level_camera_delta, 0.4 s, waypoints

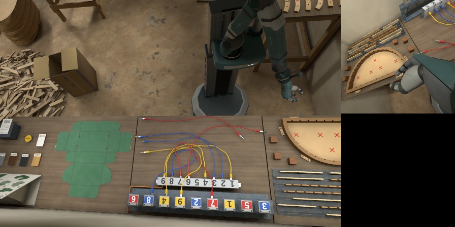R 561 1156 535, 86 51 -7, -41 59 -69, 12, tips 15 28 124, 15 66 125, 6 44 75. Base. Camera 1388, -13 92 37, 99 14 0

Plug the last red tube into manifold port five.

R500500501500500500501t500500500i500500500m500500500 B498500436
